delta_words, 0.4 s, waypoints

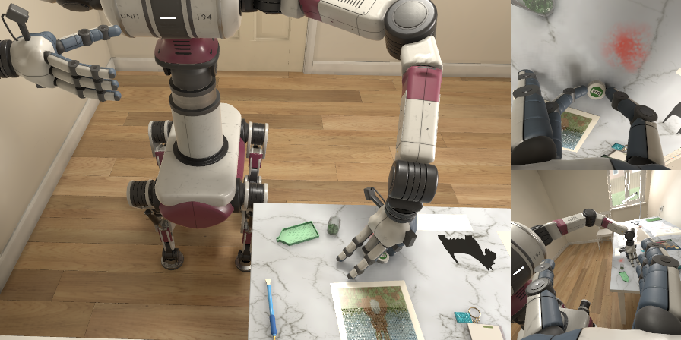R -246 343 615, 98 7 18, 17 13 -98, 126, tips 0 -75 145, 23 74 147, 0 74 147, -23 74 147. L 282 752 491, 0 100 0, 93 0 36, 26, tips 0 24 145, 23 -92 138, 0 -20 146, -23 -92 138. Camera 769, 0 71 71, 100 0 0

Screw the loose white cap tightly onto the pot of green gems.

R right 0 L left 1 up 24 tipaway 0 close 14t500496499i500496498m500505498r500497497
